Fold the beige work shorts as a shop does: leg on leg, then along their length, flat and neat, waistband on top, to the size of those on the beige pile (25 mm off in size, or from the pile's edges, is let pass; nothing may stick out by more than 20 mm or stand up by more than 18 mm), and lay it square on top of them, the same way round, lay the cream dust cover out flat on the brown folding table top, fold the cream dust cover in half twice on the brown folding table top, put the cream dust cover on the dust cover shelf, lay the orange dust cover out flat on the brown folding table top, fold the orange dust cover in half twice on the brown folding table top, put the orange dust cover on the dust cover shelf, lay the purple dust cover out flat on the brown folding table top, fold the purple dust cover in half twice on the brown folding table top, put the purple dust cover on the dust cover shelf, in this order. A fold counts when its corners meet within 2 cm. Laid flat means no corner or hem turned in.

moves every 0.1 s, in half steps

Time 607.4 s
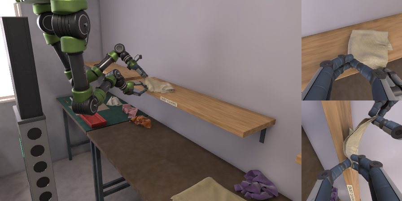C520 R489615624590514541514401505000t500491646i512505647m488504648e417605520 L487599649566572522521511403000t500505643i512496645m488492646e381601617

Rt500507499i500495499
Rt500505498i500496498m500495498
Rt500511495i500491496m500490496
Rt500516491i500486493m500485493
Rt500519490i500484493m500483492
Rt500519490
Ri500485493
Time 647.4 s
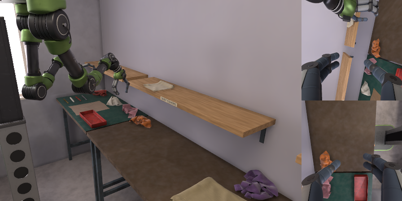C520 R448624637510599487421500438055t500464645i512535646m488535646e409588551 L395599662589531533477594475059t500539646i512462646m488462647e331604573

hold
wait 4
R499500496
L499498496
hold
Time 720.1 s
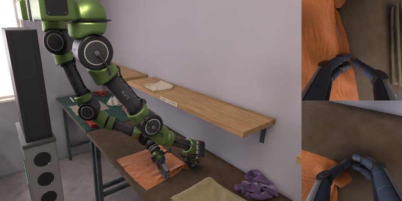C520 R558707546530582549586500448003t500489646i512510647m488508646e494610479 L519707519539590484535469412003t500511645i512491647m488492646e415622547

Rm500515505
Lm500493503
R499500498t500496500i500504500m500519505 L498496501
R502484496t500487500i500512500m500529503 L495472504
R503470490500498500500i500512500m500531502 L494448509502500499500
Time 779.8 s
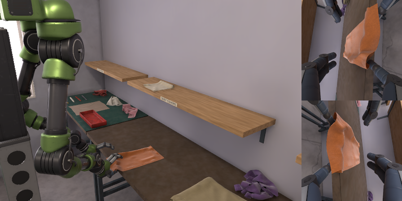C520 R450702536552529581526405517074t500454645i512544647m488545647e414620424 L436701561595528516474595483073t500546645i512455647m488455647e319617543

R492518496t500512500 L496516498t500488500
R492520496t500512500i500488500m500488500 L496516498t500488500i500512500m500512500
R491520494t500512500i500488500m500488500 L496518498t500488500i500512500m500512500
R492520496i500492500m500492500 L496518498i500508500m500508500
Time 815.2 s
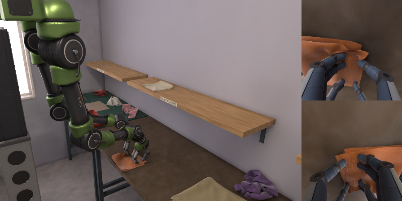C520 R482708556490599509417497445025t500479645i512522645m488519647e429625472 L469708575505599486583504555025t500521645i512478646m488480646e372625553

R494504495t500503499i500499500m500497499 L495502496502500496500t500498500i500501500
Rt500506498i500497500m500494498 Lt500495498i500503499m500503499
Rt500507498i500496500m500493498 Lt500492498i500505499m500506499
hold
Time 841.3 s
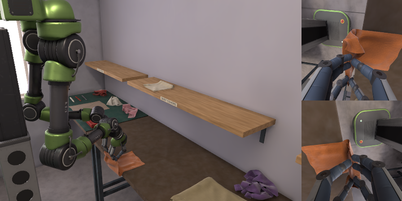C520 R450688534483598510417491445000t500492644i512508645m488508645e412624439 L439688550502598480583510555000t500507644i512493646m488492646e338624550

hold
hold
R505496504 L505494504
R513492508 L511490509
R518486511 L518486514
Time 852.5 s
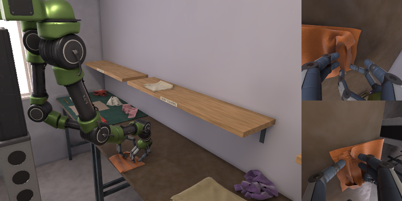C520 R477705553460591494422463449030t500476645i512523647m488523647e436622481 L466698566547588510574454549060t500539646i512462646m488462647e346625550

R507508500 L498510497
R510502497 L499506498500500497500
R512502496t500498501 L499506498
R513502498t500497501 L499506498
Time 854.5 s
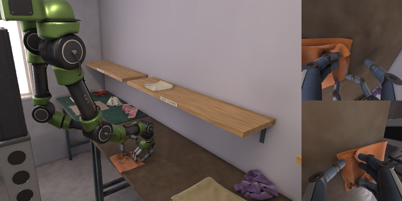C520 R481706553460592495422463449030t500476645i512523647m488523647e439621482 L470701575548587511574453549060t500539646i512462646m488462647e351626549

L508500524
L509498526
L509498526
L509498526
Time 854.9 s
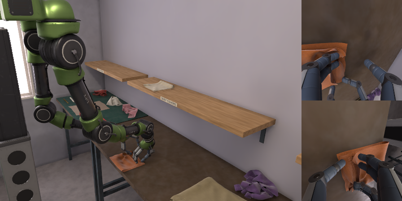C520 R481706553460592495422463449030t500476646i512523647m488523647e439621482 L471701579548587510574453549060t500539646i512462646m488462647e353626549

L507500527
L507500527
Rt500493501 L507500527
L507500527
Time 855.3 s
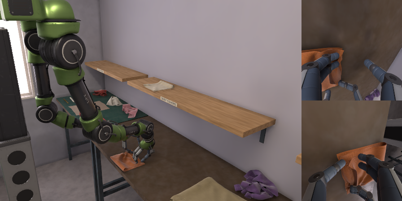C520 R481706553460592495422463449030t500476645i512523647m488523647e439621482 L472701584548587511574453549060t500539646i512462646m488462647e356626549

L508498524
L507492520
Rt500493502 L504484512
L501478509
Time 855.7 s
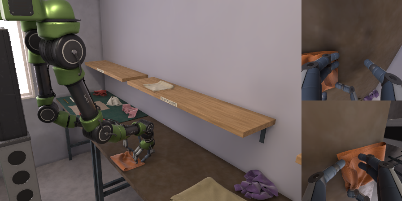C520 R481706553460592495422463449031t500476645i512523647m488523647e439621482 L473700587548587511574453549060t500539646i512462646m488462647e357626550

L500476507
L500474507
L502474506
hold
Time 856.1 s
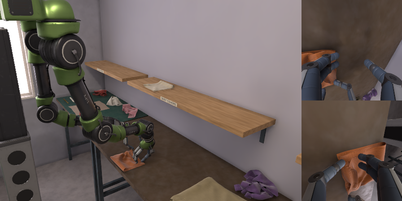C520 R481706553460592495422463449031t500476646i512523647m488523647e439621482 L474696588548587511574453549060t500539646i512462646m488462647e356626549

hold
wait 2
Rt500494501 L499498498
hold
R499502498 L500498500
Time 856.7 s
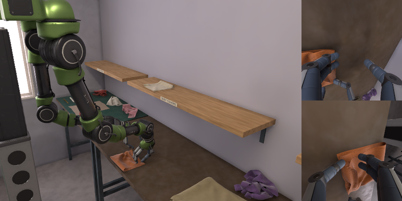C520 R481706553460592495422463449031t500476645i512523647m488523647e439621482 L474696588548587511574453549060t500539646i512462646m488462647e356626549

R499494498 L501494502498500504500
R499486498500500497500 L503488500494500509500
R497478500502500496500 L504484499491500514500
R499472498504500495500t500498501 L508482497490500517500
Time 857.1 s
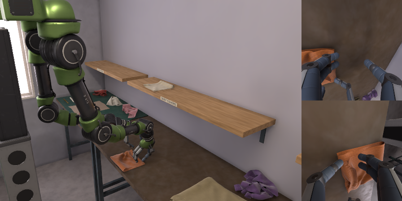C520 R481704553461592495422465449036t500470647i512523647m488523647e438622481 L474694589544589508576458550060t500539646i512462646m488462647e357626550

R506462501507500490500t500504499 L514484499485500523500
R517456503511500485500t500505499 L522486504481500528500
R524450505513500481500t500505499 L527486507477500534500
R525452507513500481500 L529488509476502535500
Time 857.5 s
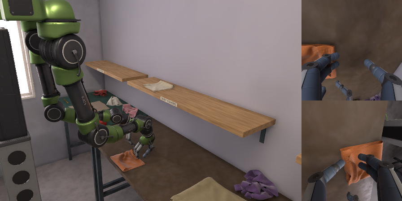C520 R484697554469595500419474447031t500475646i512523647m488523647e435623478 L477692589530595499580475554060t500539646i512462646m488462647e365626552

R519462506509500486500 L522490506482502526500
L511492502
hold
L497496500500500503500
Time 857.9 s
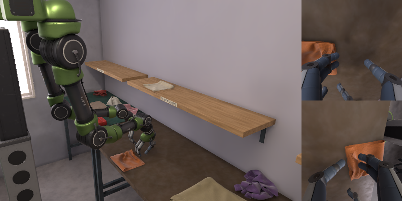C520 R486694555473596503418479446031t500476646i512523647m488523647e434624476 L479692590521597493583486554060t500539646i512462646m488462647e372625555

hold
L500498500
R497500500
R487506502498500504500 L501500504498500501500
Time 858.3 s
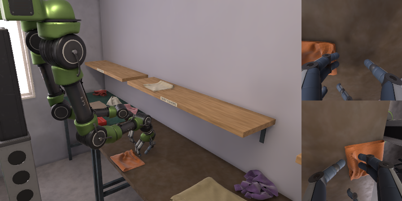C520 R486694555473596503418479446031t500476646i512523647m488523647e433624476 L479691590521598493583486554060t500539646i512462646m488462647e373625555

R472512506494500509500 L500498510496500505500
R460516509491500511500 L499496516495500506500
R454516511492500513500 L500496517495500506500
R453516510491500514500 L500496520495500506500
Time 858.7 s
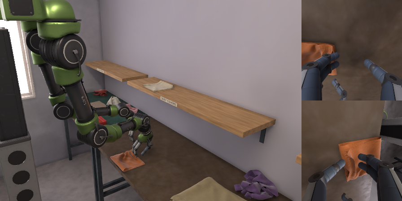C520 R480696556468595499420472447031t500476646i512523647m488523647e434623477 L479691592518598490583490555060t500539646i512462646m488462647e375625556

R454518508492500513500 L500496517497500507500
R467520506493500510500 L499496513
R480522502 L497498507500500503500
R490522500
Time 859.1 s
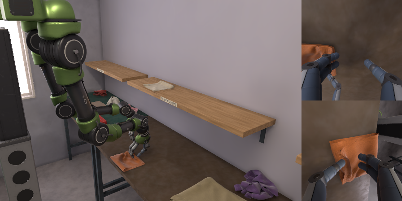C520 R475699557463593496421466448031t500476646i512523647m488523647e435623480 L479691594516598489583493555060t500539646i512462646m488462647e377624558

R494524499
R496524498
R499524498
R499526498
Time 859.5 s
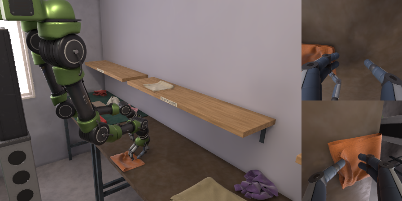C520 R475703557462593496421466449031t500476646i512523647m488523647e435622481 L479691594515598489583493555060t500539646i512462646m488462647e377624558

R499524498
R504518495
R509508491502500499500
R512502489
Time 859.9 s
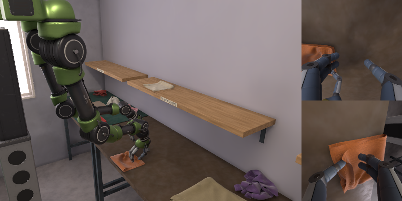C520 R475706556462593496421466448029t500477645i512523647m488523647e436622482 L479691594516598489583493555060t500539646i512462646m488462647e377624558

R513500488
R513500488
R515500489
R515500489t500498500
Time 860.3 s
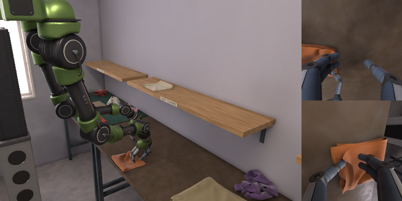C520 R478706555463593496421466448029t500477645i512523647m488523647e436622481 L479691594515598489583493555060t500539646i512462646m488462647e377624558

R513500488
R515500487
R513498488t500497501
R510492490502500499500
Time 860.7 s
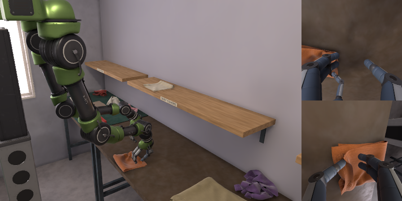C520 R480706553463593496421466448030t500476645i512523647m488523647e437622480 L479691594516598489583493555060t500539646i512462646m488462647e377624558

R504484492502500496500
R501478494
R499472496504500495500t500500499 L499498498
R504470499505500494500t500501500
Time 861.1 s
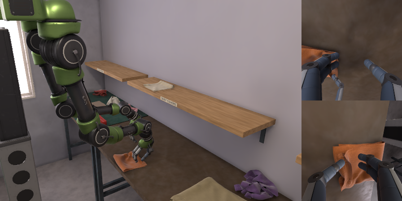C520 R481703552465594498421469448032t500475645i512523647m488523647e436623478 L479691594515598489583493555060t500539646i512462646m488462647e377624558

R512466503506500491500
R518464504506500491500t500501500
R521464505507500490500
R522464504507500490500
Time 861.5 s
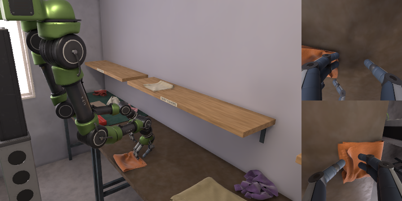C520 R484698553470595501419475447030t500476645i512523647m488523647e434623476 L479691594515598489583493555060t500539646i512462646m488462647e377624558

R521466505507500490500
R515474504504500492500
R508484501
hold
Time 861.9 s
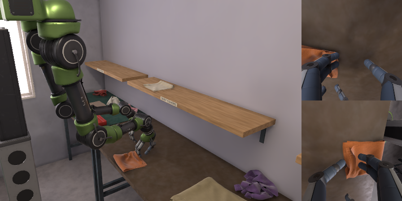C520 R486694554473596503418479446030t500476645i512523647m488523647e434624475 L479691594515598489583493555060t500539646i512462646m488462647e377624558

hold
hold
R486510495498500501500
R474520492498500504500
R462530488
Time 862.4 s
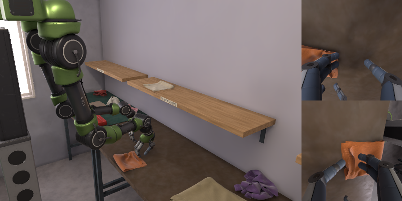C520 R484696553472596502418478446030t500476645i512523647m488523647e433624475 L479691594515598489583493555060t500539646i512462646m488462647e377624558

R459532488498500504500
R469530491
R481526494
R493522497502500499500
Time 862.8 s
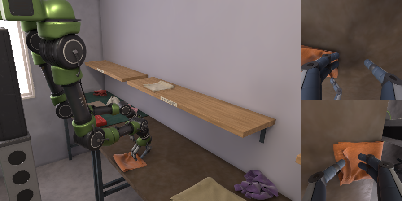C520 R480700552471596502419476447030t500476645i512523647m488523647e431624474 L479691594515598489583493555060t500539646i512462646m488462647e377624558

R496522498
R499520498502500496500
R498520497
R498520497502500496500
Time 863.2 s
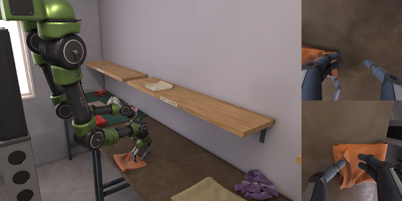C520 R480704552473596502418478446030t500476645i512523647m488523647e431624473 L479691594515598489583493555060t500539646i512462646m488462647e377624558

R498520497
R501514494
R503508493
R506504491
